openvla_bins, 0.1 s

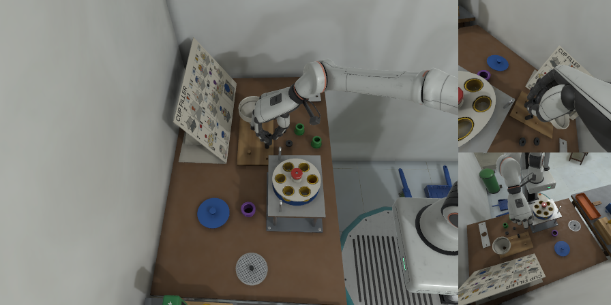R 140 -57 1196, 9 53 84, -99 -1 11, 6, tips 21 53 176, 34 81 178, 8 81 177, -14 61 79, -31 60 72. Base. Camera 1173, -10 -54 -84

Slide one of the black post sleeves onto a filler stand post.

131 127 110 128 128 128 0 128 128 128 128 128 128 128 128 128 128 128 128 128 128 128 128 128 128
